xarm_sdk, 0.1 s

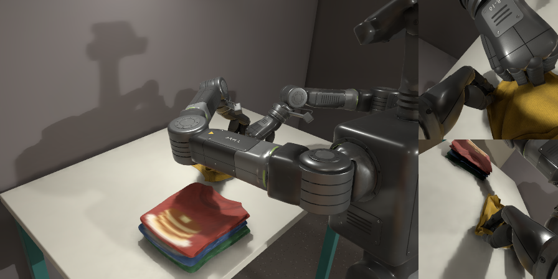R 468 35 21, 1 11 -99, 5 99 11, 5, tips 13 35 124, 21 55 125, 4 55 125, -13 51 122, -27 51 110. L 585 35 20, 0 7 -100, -5 100 7, 1, tips 17 -32 125, 25 -48 125, 3 -49 125, -13 -47 122, -27 -49 109. Base. Camera -300 686 629, 75 -46 -48, -51 -86 3
right.set_servo_cartesian([468.4, 35.0, 20.7, 173.9, 0.1, 177.0])
right.set_gripper_position(43)
right.move_thumb(13.0, 35.1, 124.5)
right.move_index(21.2, 55.0, 125.4)
right.move_middle(3.8, 54.9, 125.1)
right.move_ring(-12.6, 50.6, 122.3)
right.move_little(-27.2, 50.5, 109.5)
left.set_servo_cartesian([584.8, 34.8, 20.4, 176.0, 0.2, -177.1])
left.set_gripper_position(8)
left.move_thumb(16.5, -32.4, 124.6)
left.move_index(25.0, -47.5, 124.9)
left.move_middle(3.0, -49.2, 125.2)
left.move_ring(-12.7, -46.9, 121.9)
left.move_little(-27.3, -48.7, 109.4)
base.move(0.0, 0.0, 0.0)

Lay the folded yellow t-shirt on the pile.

right.set_servo_cartesian([467.9, 35.0, 22.0, 174.2, -0.3, 177.0])
right.set_gripper_position(0)
right.move_thumb(17.3, 57.8, 115.9)
right.move_index(20.3, 43.7, 120.8)
right.move_middle(4.2, 49.0, 122.5)
right.move_ring(-12.3, 48.6, 121.4)
right.move_little(-27.0, 50.1, 109.1)
left.set_servo_cartesian([584.6, 36.3, 21.2, 175.9, 0.0, -177.1])
left.set_gripper_position(0)
left.move_thumb(17.0, -55.0, 116.6)
left.move_index(20.0, -37.2, 120.6)
left.move_middle(4.1, -43.2, 122.2)
left.move_ring(-12.7, -46.9, 121.8)
left.move_little(-27.2, -48.7, 109.4)
